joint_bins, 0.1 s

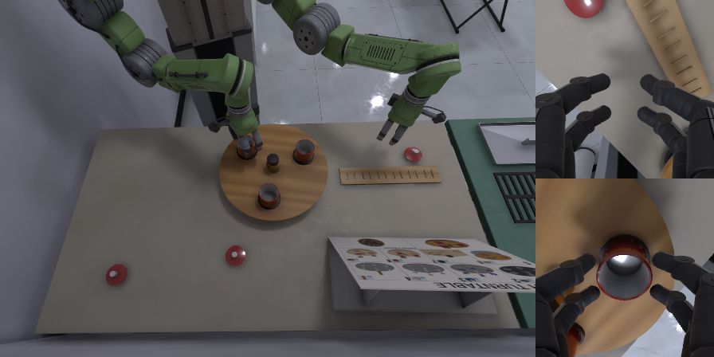R joints -41 -34 52 94 120 148 -30, 301 -10 110, 0 -1 -100, -98 -19 0, 54, tips 19 -35 146, 18 35 146, -18 34 146, -18 -35 146. L joints 30 -15 64 58 130 135 -134, 435 405 120, 0 0 -100, 59 -81 0, 28, tips 19 22 147, 18 -22 147, -18 -22 147, -18 22 147. Torso joints 782. Base. Camera 748 -76 774, -41 12 -90, 34 94 -3

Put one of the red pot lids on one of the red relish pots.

133 124 137 125 124 133 119 63 128 130 128 128 126 128 128 125 128 128 130 128 128 128 128 128 128 128 128 57 128 128 128 128 128 128 128 128 128 128 128 128 128 128 128 128
